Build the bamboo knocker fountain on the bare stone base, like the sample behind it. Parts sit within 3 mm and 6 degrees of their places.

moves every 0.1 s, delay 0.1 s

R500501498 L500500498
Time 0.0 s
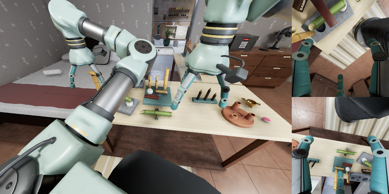C540 R538549310500600500410500544142t500418647i571541647m429541647e595512275 L435561354500600500590500456142t500582647i571459647m429459647e497528332 E526540

R500499498 L500498498
R500493498e499491499 L500493499e500491499
R500485498e499482499 L501485499e500483500
R500476498e499474499 L501476499e500475499
R500469498e498468498 L501469498e500468498
R500470498e498468498 L500469498e500468499
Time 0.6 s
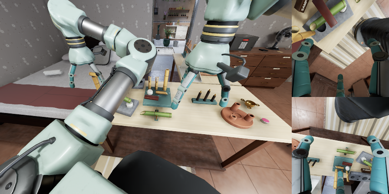C540 R538548310500600500410500544142t500418647i571541647m429541647e595511274 L435560354500600500590500456142t500582647i571459647m429459647e496527332 E526540

R500470498e498468498 L500470498e500468499
R501473498e499470499 L500472498e500471500
R501474499e499471499 L500473499e500472500
R501475499e500472500 L500474499e500473500
R500474499e499471500 L500473498e500471500
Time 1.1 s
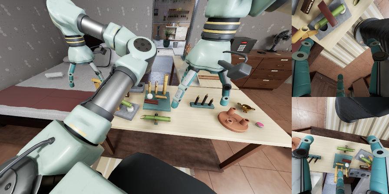C540 R538547310500600500410500544142t500418647i571541647m429541647e595510274 L435559354500600500590500456142t500582647i571459647m429459647e496527332 E526540

R500473498e499470500 L500473498e500470499
R500473498e499470499 L501473498e500470499
R500477498e500473500 L501476498e501474500
R500483498e501478501 L501483498e501480501
hold
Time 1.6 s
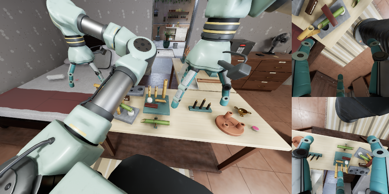C540 R538547310500600500410500544142t500418647i571541647m429541647e595510274 L435559354500600500590500456142t500582647i571459647m429459647e496526332 E526540

hold
L500500499
hold
hold
hold
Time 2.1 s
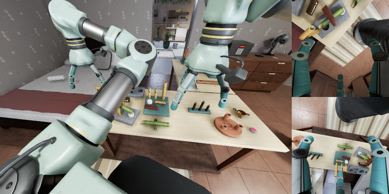C540 R538549310500600500410500544142t500418647i571541647m429541647e595512275 L435561354500600500590500456142t500582647i571459647m429459647e496528332 E526540

hold
B499501497
B497504492
B495507484
B493510476
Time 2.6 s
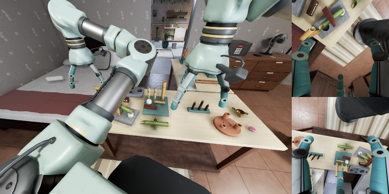C540 R538549310500600500410500544142t500418647i571541647m429541647e594512275 L435561354500600500590500456142t500582647i571459647m429459647e495528332 E526540

B491513469
B489517462
B488520455
B486522449
B484524444
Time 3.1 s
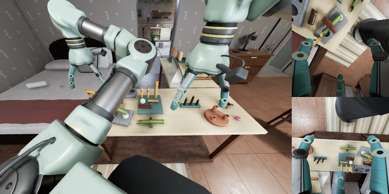C540 R538548310500600500410500544142t500418647i571541647m429541647e595511275 L435561354500600500590500456142t500582647i571459647m429459647e496528332 E526540

B483527438
B482530432
B481532428
R499501499 B479533424
B478535421
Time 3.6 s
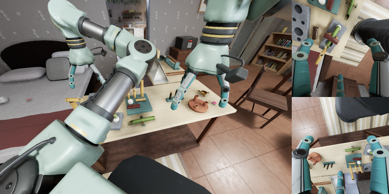C540 R538549310500600500410500544142t500418647i571541647m429541647e595512275 L435561354500600500590500456142t500582647i571459647m429459647e496528332 E526540

B478536418
B478538415
B477538414
B477539413
B477538413
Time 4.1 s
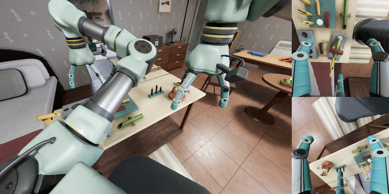C540 R538549310500600500410500544142t500418647i571541647m429541647e596512278 L435561354500600500590500456142t500582647i571459647m429459647e495528332 E526540

B477538413
B477538415
B478538416
L500501499 B479536418
B479534422
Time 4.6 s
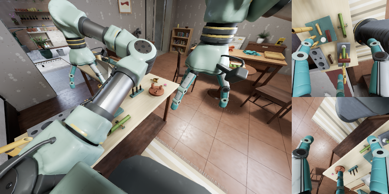C540 R538548310500600500410500544142t500418647i571541647m429541647e596512278 L435561355500600500590500456142t500582647i571459647m429459647e496528332 E526540

B480533426
B481531429
B482529434
B483526439
B485524445
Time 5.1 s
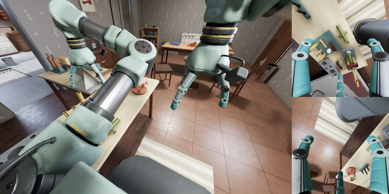C540 R538549310500600500410500544142t500418647i571541647m429541647e596512277 L435561355500600500590500456142t500582647i571459647m429459647e496528332 E526540

B486521451
B488519458
B490515464
B492512471
B494509479
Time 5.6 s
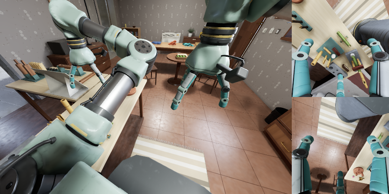C540 R538549310500600500410500544142t500418647i571541647m429541647e596512275 L436561354500600500590500456142t500582647i571459647m429459647e497528332 E526540

B496506486
hold
hold
hold
hold
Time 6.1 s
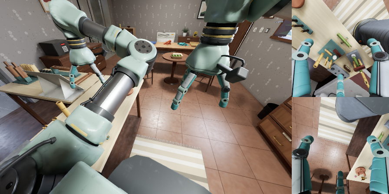C540 R538549310500600500410500544142t500418647i571541647m429541647e595512275 L435561354500600500590500456142t500582647i571459647m429459647e496528332 E526540

hold
hold
E505500
E523501
E553502
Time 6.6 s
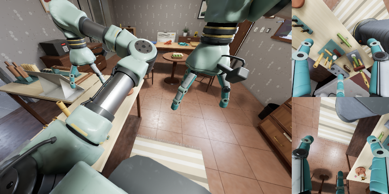C540 R540548309500600500411500546142t500418647i571541647m429541647e596511272 L438561356500600500589500454142t500582647i571459647m429459647e499528332 E527540

E588504
E618505
R500501498 E637506
E643506
E636506
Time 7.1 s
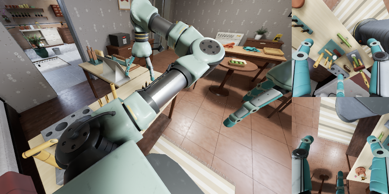C541 R578548274500600500451500587142t500418647i571541647m429541647e604511213 L518560370500600500549500413142t500582647i571459647m429459647e556528316 E561541

E615505
E583503
hold
hold
hold
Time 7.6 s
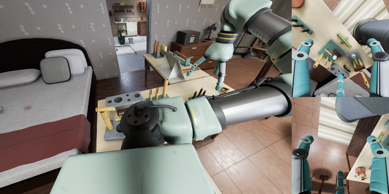C542 R590548239500600500492500600142t500418647i571541647m429541647e588511172 L575560350500600500508500400142t500582647i571459647m429459647e587527286 E585542

hold
hold
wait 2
L495504508t500493500i494503500m506503500
L490508520500501500500t500488500i489506500m511506500
L483515537t500489500i490506500m510506500
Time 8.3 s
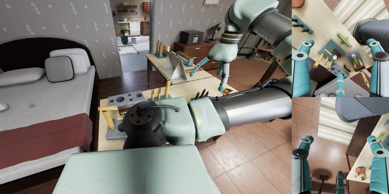C542 R590548238500600500493500600142t500418647i571541647m429541647e588511171 L575561351500600500507500400135t500575647i565462647m435462647e588528288 E586542

L477520552500502500500t500491500i491506500m509506500
L472525564500503500500t500494500i490506500m509506500
L469528570t500495500i490506500m510506500
L468530573501503499500t500495500i490505500m510505500
L468530573501504499500t500493500i490505500m510505500e477520571
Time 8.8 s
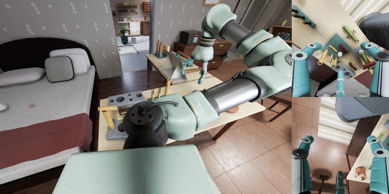C542 R590548238500600500493500600142t500418647i571541647m429541647e588511171 L564571379500600499503499400102t500563647i549472647m451472647e585534312 E586542

L468532573501504499500t500492500i490506500m510505500e471521571
L468533572501504500500t500492500i490506500m510506500
L468536572501503500500t500492500i490506500m510506500
L469538570501503500500t500491500i496502500m504503500
L473541562501503499500t500491500i496502500m504503500
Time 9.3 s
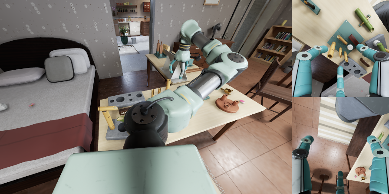C542 R590548238500600500493500600142t500418647i571541647m429541647e588511170 L552585408500600499498499400075t500550647i537479647m463479647e571545341 E586542

L477543552501503499500t500490500
L484539534t500498499i494503499m506503499
L491533518t500490498i485509496m516509496
L497521506t500498499i498501499m502501499
Lt500489499i493505498m508504498
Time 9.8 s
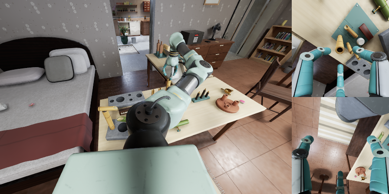C542 R590548237500600500493500600142t500418647i571541647m429541647e588511170 L548599419500600500496500400054t500540646i528484645m472484645e560557352 E586542

Lt500501501i508496502m492495502
hold
Lt500504501
hold
hold
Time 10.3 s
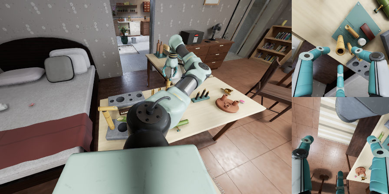C542 R590548237500600500493500600142t500418647i571541647m429541647e588511170 L548599420500600500496500400064t500540647i534480647m466480647e560558353 E586542

hold
L499500498
hold
L499506498t500492500i492504500m507505500
L499516498t500488500i489506500m511506500
L499528498t500488500i489506500m511506500
L499540498t500488500i489506500m511506500e500527497
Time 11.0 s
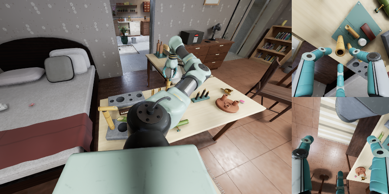C542 R590548237500600500493500600142t500418647i571541647m429541647e588511170 L548603420500600500496500400044t500530647i526485647m474485647e560561352 E586542

L499543498500500500500t500497499i497502499m503502499
L499539498t500490496i487508494m513508494
L499528498t500495500i496503500m505503500
L499516498t500491498i490506496m510506496
Lt500484493i481511490m519511490
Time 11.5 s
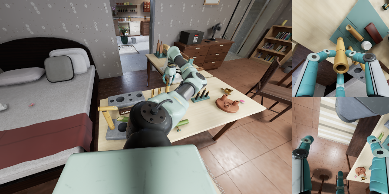C542 R590548237500600500493500600142t500418647i571541647m429541647e588511170 L548616419500600500496500400027t500522646i519489646m481489646e560571351 E586542

Lt500478488i472516481m528517481
Lt500479489i474515483m526516483
Lm526516482
Lt500479489i474515483
hold
L499501499
L499495499
L499487499
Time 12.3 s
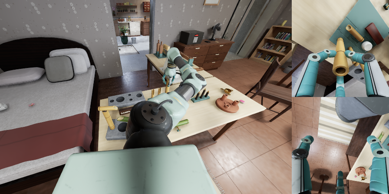C542 R590548238500600500493500600142t500418647i571541647m429541647e588511170 L548616420500600500496500400025t500521645i517490645m483489645e560571352 E586542

L499478500
L496472501
L486471506
L473474514
L455478523
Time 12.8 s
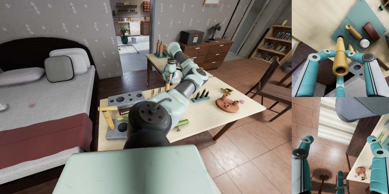C542 R590548237500600500493500600142t500418647i571541647m429541647e588511170 L545607422500600500496500400025t500521645i517490645m483489645e558564354 E586542

L441481529
L429485529500500500500
L423488526
L420490521i473514483m526517482
L419492515
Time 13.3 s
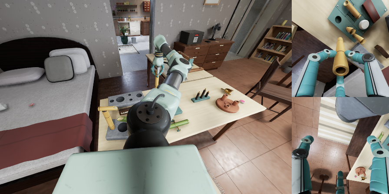C542 R590547237500600500493500600142t500418647i571541647m429541647e588511170 L515600433500600500496500400025t500521645i517490645m482489645e538557366 E586542

L418493509
L417495504500500501500
L416496497
L416497491
L417498485
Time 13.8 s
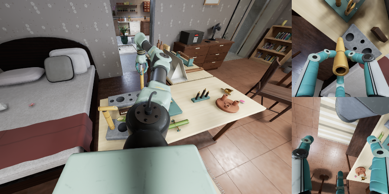C542 R590548237500600500493500600142t500418647i571541647m429541647e588511170 L482598434499600499496499400025t500521645i517490645m482489645e516554373 E586542

L418499479
L420500472
L422501467
L425502461
L428503456500500501500
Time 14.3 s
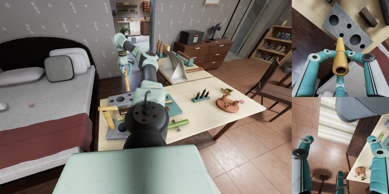C542 R590548237500600500493500600142t500418647i571541647m429541647e589511170 L451598423499600500496500400025t500521645i517490645m482489645e501553374 E586542

L432504452
L438506449
L448508452
L459510458
L473513471
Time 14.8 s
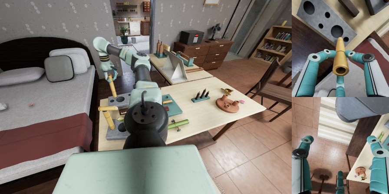C542 R591548237500600500493500600142t500418647i571541647m429541647e589511170 L431601407499600500496500400025t500521645i517490645m482489645e492554374 E586542

L485515482
L494512492
hold
L499503498
hold
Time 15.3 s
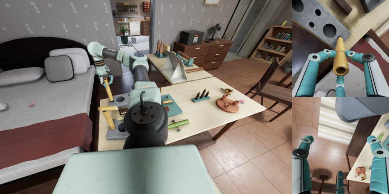C542 R591548237500600500493500600142t500418647i571541647m429541647e589511170 L427604402498600500496499400025t500521645i517490645m482489645e491554374 E586542

hold
hold
hold
hold
L499501499
L498501498
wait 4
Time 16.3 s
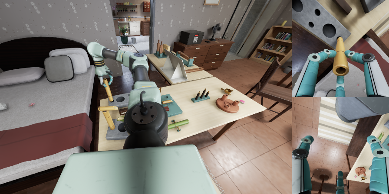C542 R591548237500600500493500600142t500418647i571541647m429541647e589511170 L427605402498600499496499400025t500521645i517490645m482489645e491554374 E586542

L499502499
L499503500
L499505501
L499506501
L499507501
L500507501500500499500
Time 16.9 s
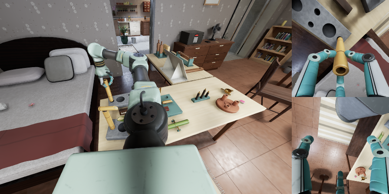C542 R591548237500600500493500600142t500418647i571541647m429541647e589511170 L427607403499600499496499400025t500521645i517490645m482489645e490555374 E586542

L500508500
L499508499
L499508499i473513483m526518482
L499508499
L499508499
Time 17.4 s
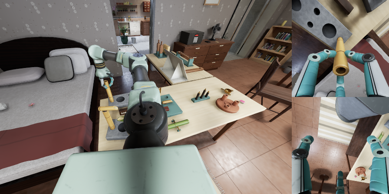C542 R591548237500600500493500600142t500418647i571541647m429541647e589511170 L427610403499600499496499400025t500521645i517489645m482490645e490555374 E586542

L499508498
L500508498
L499508498
L500508499
L499508499
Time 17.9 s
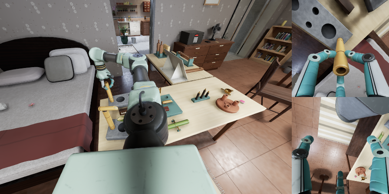C542 R591548237500600500493500600142t500418647i571541647m429541647e589511170 L427612403499600499496499400025t500521645i516489645m482490645e490555374 E586542

L499508499
L499508499
L499507499i475514484m527517482
hold
hold
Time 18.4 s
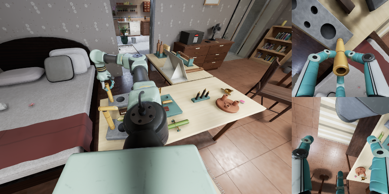C542 R591548237500600500493500600142t500418647i571541647m429541647e589511170 L427615403499600499496499400025t500521645i517490645m482490645e490555374 E586542

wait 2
L499502499t500483492i480511489m521513488
Lt500494498i493504497m508505497
Lt500501500i501500500m499500500
Lt500502500i502499500m498499500
Lt500503500i502499500m498499500
hold
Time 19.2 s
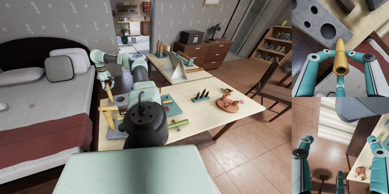C542 R590548237500600500493500600142t500418647i571541647m429541647e589511170 L427615403499600499496499400030t500524646i519488645m479488646e490555374 E586542

Li501499500
hold
L500494499t500507500i508496500m493496500
L500484499t500510501i510495501m491495501
L500470499i509495501m491495501
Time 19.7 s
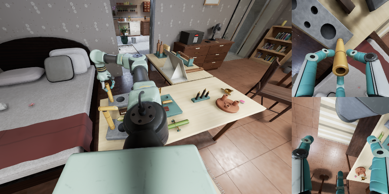C542 R591548237500600500493500600142t500418647i571541647m429541647e589511170 L427613403499600499496499400043t500530646i525485646m475485646e490555374 E586542

L500457499i506497501
L504451500t500502500
L513453501500500500500
L530463502t500501500
L549475504
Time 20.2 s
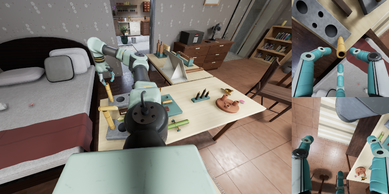C542 R591548237500600500493500600142t500418647i571541647m429541647e589511170 L431596403499600499496499400054t500535647i531482647m470483647e492554374 E586542

L566487506
L576497507
L580504507
L581509507
L581513506
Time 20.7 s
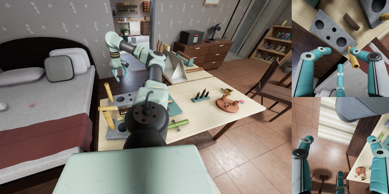C542 R590548237500600500493500600142t500418647i571541647m429541647e588511170 L459594406498600500496499400055t500535647i531482647m469483647e518553373 E586542

L581516506500500499500
L580518506
L580520507
L580521507
L580523507500499499500
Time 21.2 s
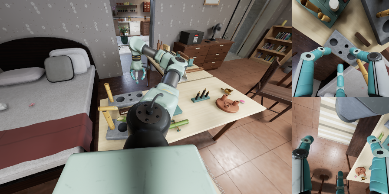C542 R590548237500600500493500600142t500418647i571541647m429541647e588511170 L495601410499600500496500400055t500535647i531482647m469483647e543559364 E586542

L579524506
L578526506
L572527505
L563527505
L547526503
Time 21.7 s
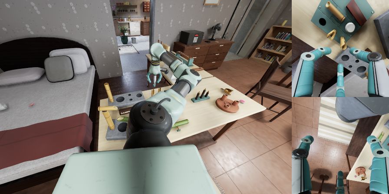C542 R590548237500600500493500600142t500418647i571541647m429541647e588511170 L524611413499600499497499400055t500535647i531482647m469483647e556571354 E586542

L529524502
L514519500
hold
hold
L499502499
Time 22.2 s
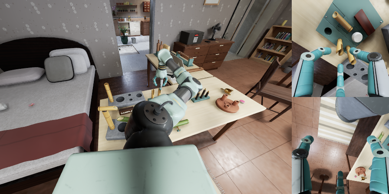C542 R590548237500600500493500600142t500418647i571541647m429541647e588511170 L530617413500600499497499400055t500535647i531482647m469483647e557577352 E586542

hold
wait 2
L499511499t500495500i496502500m504502500
L499523500t500488500i490506500m511506500
L499539500501500500500t500488500i490506500
L499547500t500487500i489506500m511506500
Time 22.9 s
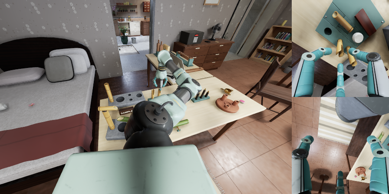C542 R590548237500600500493500600142t500418647i571541647m429541647e588511170 L530621414500600500497500400041t500528647i525485647m475486647e556583351 E586542

L499546499i492505500m507504500
L499538499t500493497i492505496m509505496
L498524499t500497500i497502500m503502500
Lt500496499i495503498m505503498
Lt500487495i485508493m514509493
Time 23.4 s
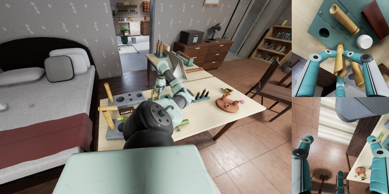C542 R590548237500600500493500600142t500418647i571541647m429541647e588511170 L530636414499600500497500400021t500518647i516491646m484491647e552594349 E586542

Lt500479488i475514483m525515483
Lt500479488i474515483m525515483
Lt500481489i477514485m524514484
Lt500482490m523514484
Li478513486m523514485
L499497499
L499490499
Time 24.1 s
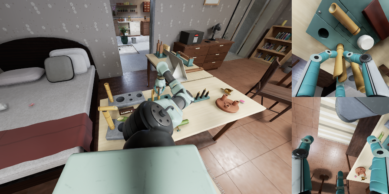C542 R590548237500600500493500600142t500418647i571541647m429541647e588511170 L530637414500600500497500400017t500516646i515491645m485491646e552594349 E586542

L499479500
L497468502
L488461510
L475459523
L459464534
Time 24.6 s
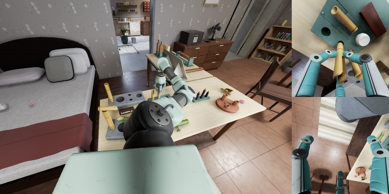C542 R590548237500600500493500600142t500418647i571541647m429541647e588511170 L528627416499600501497501400017t500516646i515491645m485491646e552585353 E586542

L443472541
L431481539
L422489532
L418495521
L416500510501501501500
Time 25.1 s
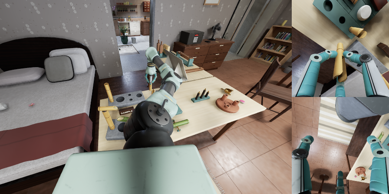C542 R590547237500600500493500600142t500418647i571541647m429541647e588511170 L505618430500600500497500400017t500516646i515491645m485491646e528574368 E586542

L416504498
L417508487
L424511479
L435514475
L453517477
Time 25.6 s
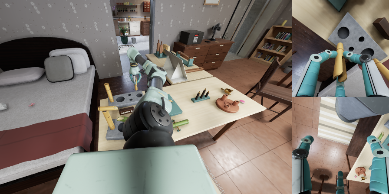C542 R590548237500600500493500600142t500418647i571541647m429541647e589511170 L470620428499600501496501400017t500516646i515491645m485491646e513571372 E586542

L471519483
L486517490
L494511495i478514486m522515485
hold
hold
